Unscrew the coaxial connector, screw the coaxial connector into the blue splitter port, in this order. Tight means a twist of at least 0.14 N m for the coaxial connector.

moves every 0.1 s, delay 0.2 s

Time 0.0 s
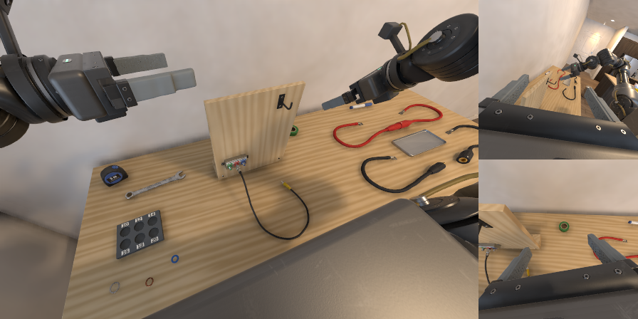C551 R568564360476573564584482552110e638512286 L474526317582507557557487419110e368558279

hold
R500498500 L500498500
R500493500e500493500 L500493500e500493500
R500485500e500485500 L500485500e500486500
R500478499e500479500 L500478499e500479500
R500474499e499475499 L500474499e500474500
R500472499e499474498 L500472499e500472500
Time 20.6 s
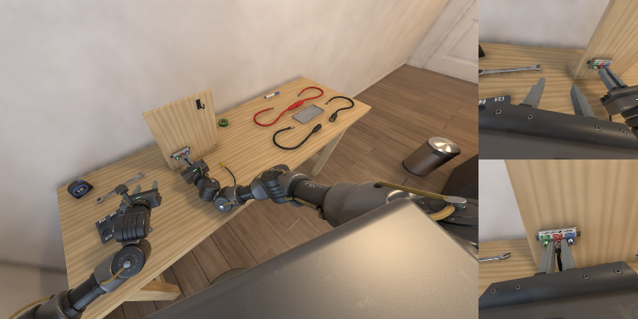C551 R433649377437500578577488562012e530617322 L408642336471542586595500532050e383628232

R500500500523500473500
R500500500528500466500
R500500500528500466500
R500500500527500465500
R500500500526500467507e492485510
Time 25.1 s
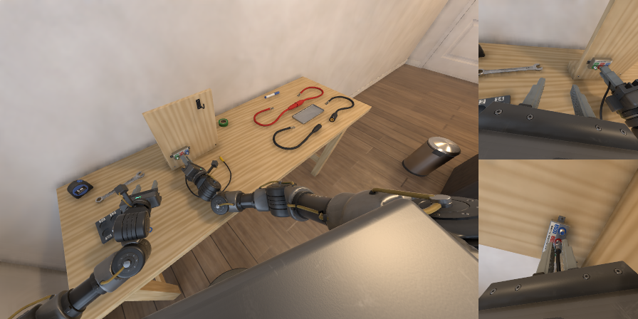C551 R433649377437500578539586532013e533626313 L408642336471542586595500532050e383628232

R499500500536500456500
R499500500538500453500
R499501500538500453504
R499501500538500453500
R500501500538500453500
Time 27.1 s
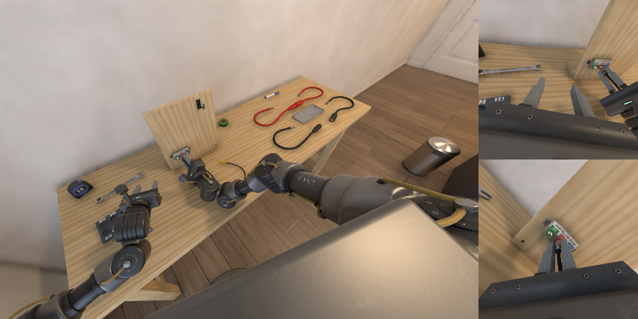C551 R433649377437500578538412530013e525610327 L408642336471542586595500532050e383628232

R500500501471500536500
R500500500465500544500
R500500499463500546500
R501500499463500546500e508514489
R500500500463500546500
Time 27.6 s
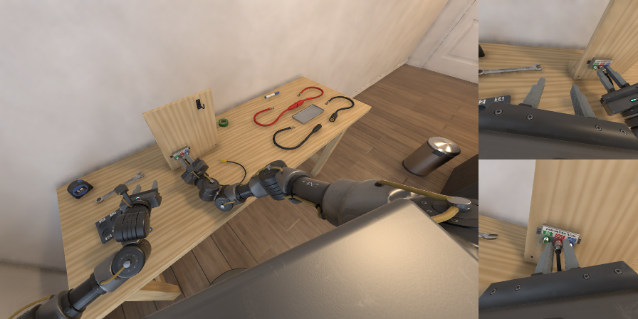C551 R433649377438500578572461558020e528615324 L408642336471542586595500532050e383628232

R500500500464500546500
R500500500463500546500
R500500500463500546500
R500500500467500543496
R500500499480500526500
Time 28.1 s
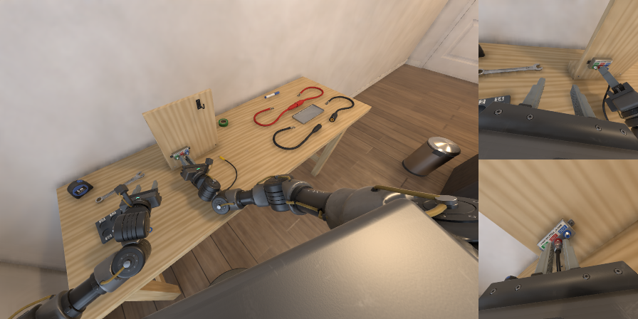C551 R433649377437501578562561550020e532622317 L408642336471542586595500532050e383628232

R500500500497500504489
R500499500516500480500e498492510
R500500500529500463500
R500500500536500455500
R500500500538500454495
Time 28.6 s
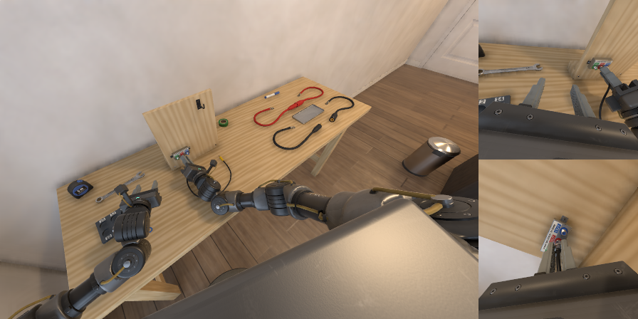C551 R433649377437500578554573543013e533625314 L408642336471542586595500532050e384628232

R500500500538500454500
R500500500537500454504e492483515
R500500500537500454500
R500500500537499454500
R499500500537499454500
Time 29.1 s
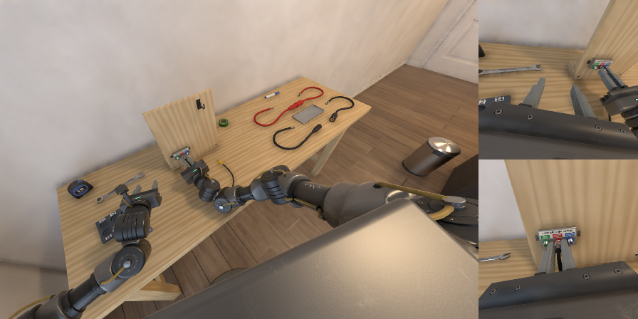C551 R433649377438500578576478561013e530618321 L408642336471542586595500532050e384628232

R500500500535499457507
R500500500521500474500
R499500500504500495510
R499500500484500519507
R500499500471499536500e508510494
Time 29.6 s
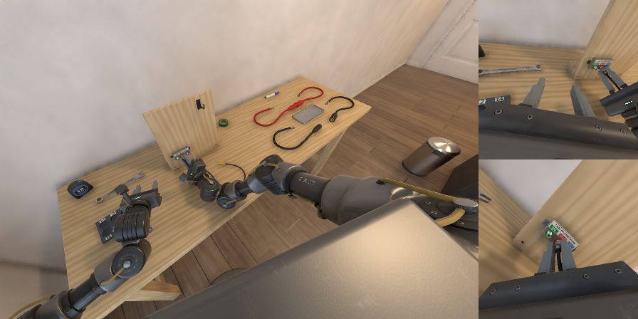C551 R433649377438500578540414532020e526611326 L408642336471542586595500532050e384628232

R501500500464500544500
R501500501463500546500
R501500500464500546500
R500500500464500546500
R500500499463500546500
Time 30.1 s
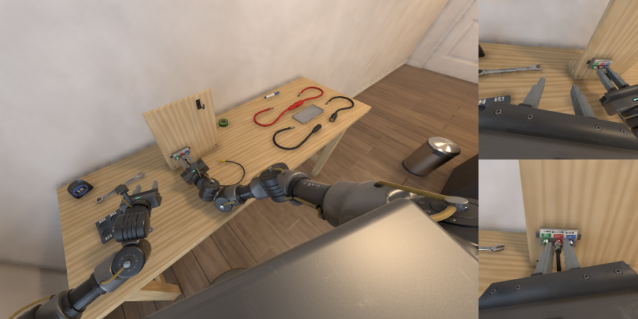C551 R433649377437500578577482562020e529616323 L408642336471542586595500532050e383628232

R500500500463500546500e505513487
R500500500464500546500
R500500500466500543496
R500500499479500526500
R500499499497500504488
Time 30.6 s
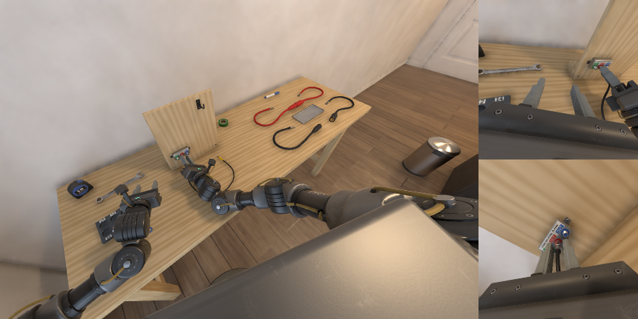C551 R433649377437500578551575541020e532624315 L408642336471542586595500532050e383628232

R500499500516500480500
R500500500529500464500
R500500500536500456500
R500500500538500453500e493484517
R500500500538500453504
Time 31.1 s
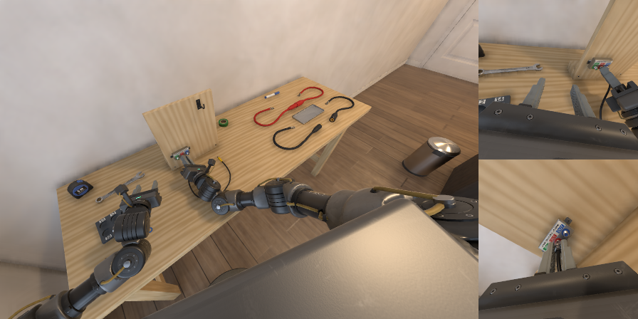C551 R433649377437500578563558551013e533624315 L408642336471542586595500532050e384628232

R500500500537500454500
R500500500537500454500
R500500500538499453500
R500500500538499453500e490481514
R500500500534499458507
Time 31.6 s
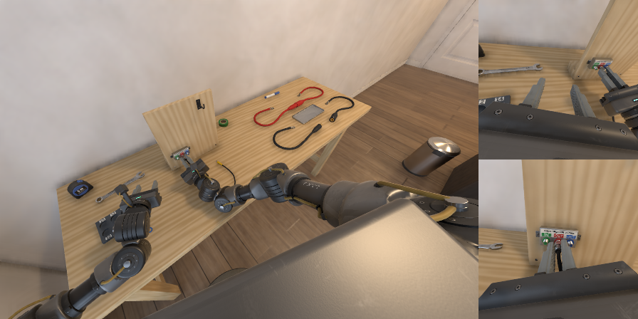C551 R433649377438500578571458556013e529616322 L408642336471542586595500532050e384628232

R500500500520500475500
R500500501504500495510
R499500500485500519507
R500500501471500536500
R500500500464500544500
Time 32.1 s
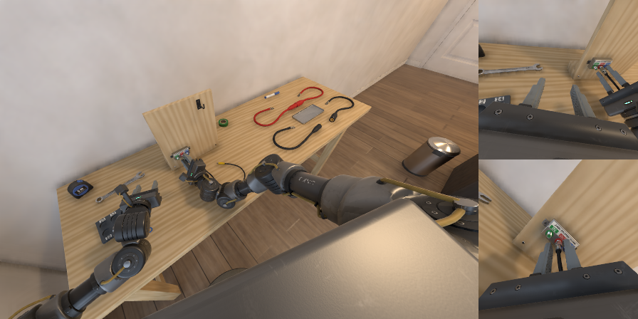C551 R433649377437500578544417535023e525610327 L408642336471542586595500532050e384628232

R501499500463500546500
R501499500463500546500
R500500500463500546500e507514488
R500500500464500546500
R500500500464500546500
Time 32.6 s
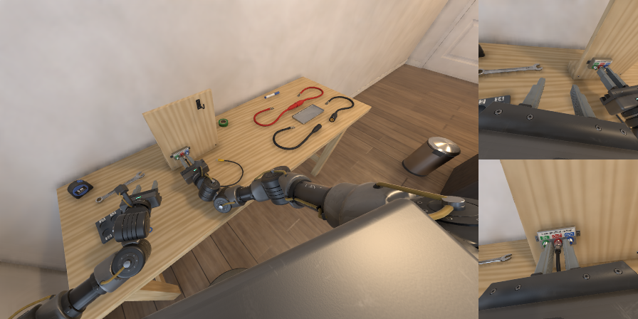C551 R433649377437501578578502562020e530618321 L408642336471542586595500532050e383628232

R500500500464500546500
R500500499466500543496
R500500499479500526500
R500500500497500504488
R500500500516500481500e497492510
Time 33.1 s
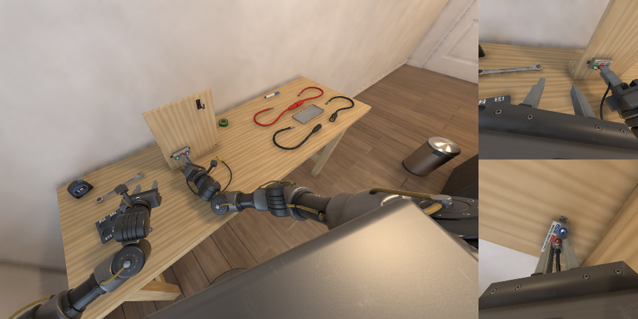C551 R433649377437500578542585533016e533625313 L408642336471542586595500532050e383628232

R500500500529500464500
R500500500536500456500
R500500500538500454500
R500500500538500453500
R500500500537500454500
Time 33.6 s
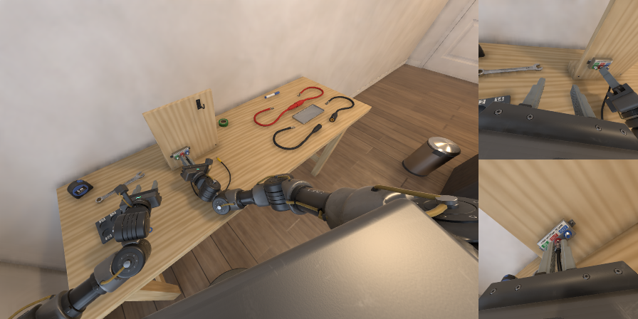C551 R433649377437500578572539558012e532622317 L408642336471542586595500532050e384628232

R500500500538500453504e491482515
R500500500537500454500
R499500500537499454500
R499500500535499456500
R500500500523500471500
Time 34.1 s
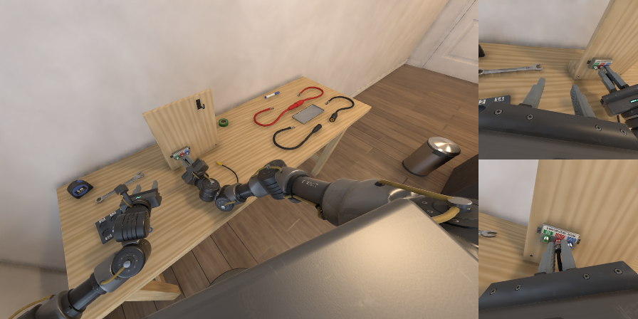C551 R433649377438500578563440550013e528614324 L408642336471542586595500532050e384628232

R500500500509500488500
hold
hold
hold
R500500500498500503507
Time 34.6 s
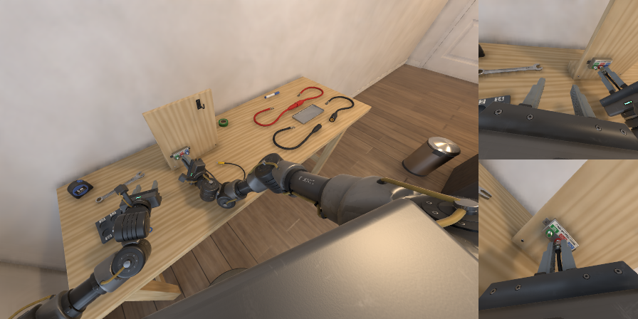C551 R433649377438500578537412530013e525610327 L408642336471542586595500532050e383628232

R499500501494500507510
R499500500483499521507
R500500500471499536500
R501500500465500544500
R501499501463501546500e507514488
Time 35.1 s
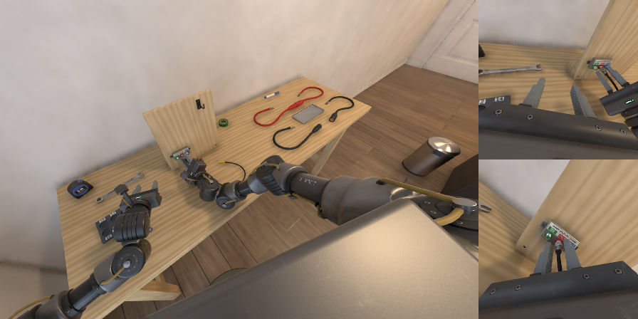C551 R433649377437500578553428544023e526611326 L408642336471542586595500532050e384628232

R501500500464500546500
R500500500463500546500
R500501500463500546500
R500500500463500546500
R500500499464500546500
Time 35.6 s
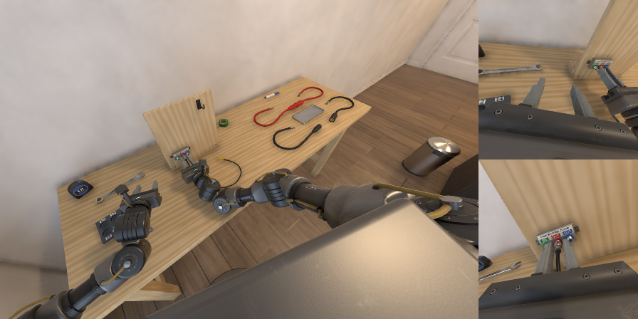C551 R433649377437501578576523561020e531619320 L408642336471542586595500532050e383628232

R500499499467500542496e503511487
R500500499480500525500
R500500500497500504489 L500500500
R500500500516500481500
R500500500529500464500
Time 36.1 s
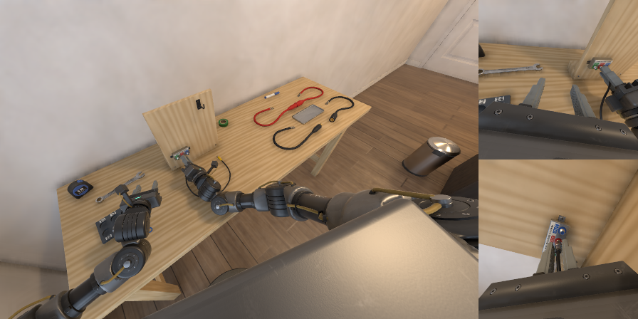C551 R433649377437500578540586532013e533625313 L408642336471542586595500532050e383628232

R500500500535500456500
R500500500537500454500
R500500500538500454500
R500500500538500454500e491483515
R500500500538500453500
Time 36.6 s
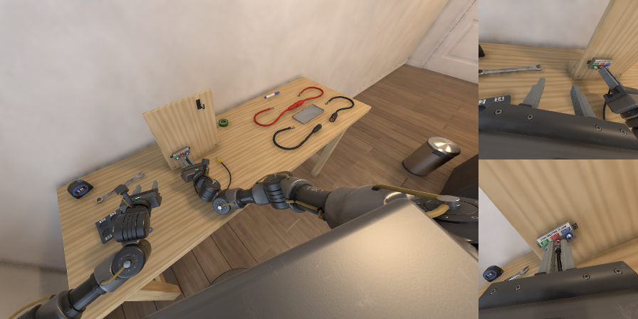C551 R433649377437500578576520561012e531621318 L408642336471542586595500532050e384628232

R499500500537500454504
R499500500536499454500
R500500500534499457507
R500500501521499474500
R499500501504500496510
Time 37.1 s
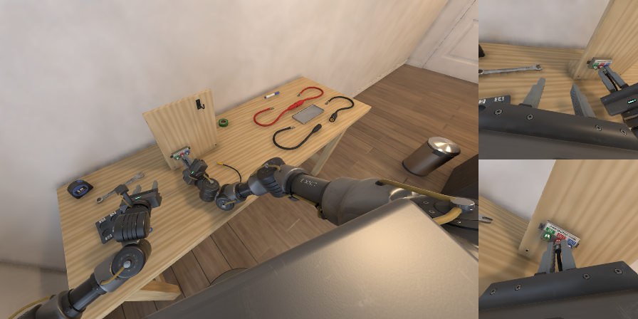C551 R433649377438500578551425541013e527613325 L408642336471542586595500532050e383628232

R499500501484500519507
R500500500470500536500
R501500500464500544500
R501499500464500546500e508514489
R500499500464500546500
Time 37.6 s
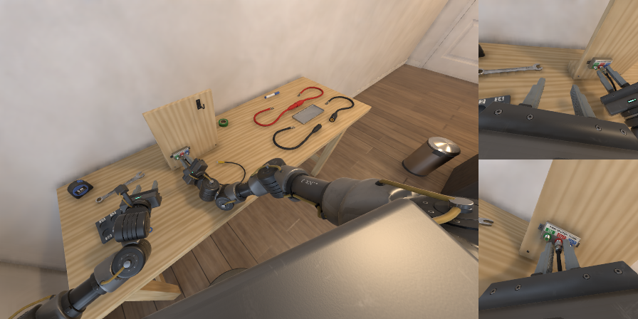C551 R433649377437501578564443552020e527613325 L408642336471542586595500532050e384628232

R500500500463500546500
R500501499463500546500
R500500500464500546500
R500500500463500546500
R500500500466500543496e503511487
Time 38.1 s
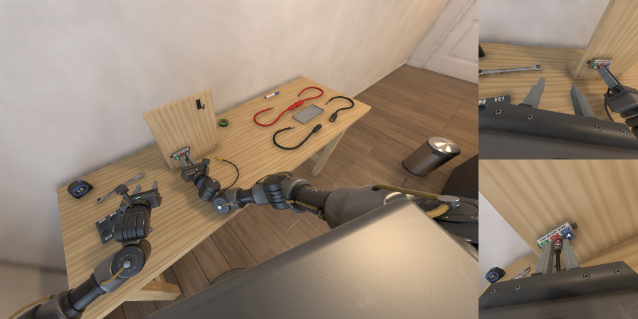C551 R433649377437500578571542557020e531621318 L408642336471542586595500532050e383628232

R500500499480500526500
R500499500497500504488
R500500500515500481500
R500500500529500464500
R500500500536500456500
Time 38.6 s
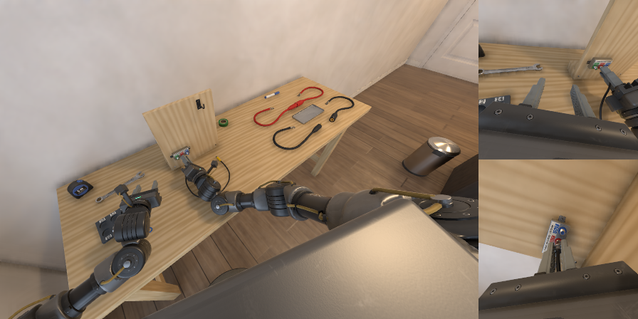C551 R433649377437500578544583535012e533625313 L408642336471542586595500532050e384628232

R500500500538500453500
R500500500538500454500
R500500500537500454500
R500500500537500454504e491482515
R500500500537500454500
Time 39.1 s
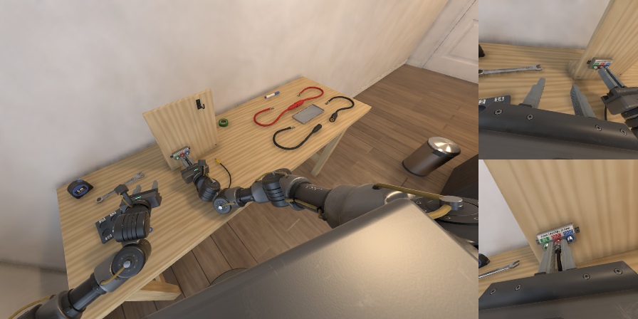C551 R433649377437500578578498563013e531619320 L408642336471542586595500532050e384628232

R500500500537499454500
R500500500535499457507
R500500500521499474500
R500500500503500496510
R500500500484500519507
